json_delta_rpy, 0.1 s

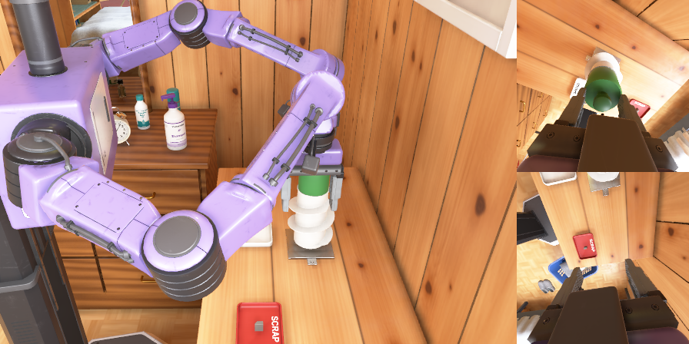R 508 -233 312, 0 0 -100, 99 -17 0, 79. L 594 -4 274, 0 0 -100, 9 -100 0, 60. Camera 285 -879 795, 16 84 -52, 98 -19 0

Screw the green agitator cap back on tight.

{"left": {"position": {"x": 0.0, "y": -0.2, "z": 9.8}}}
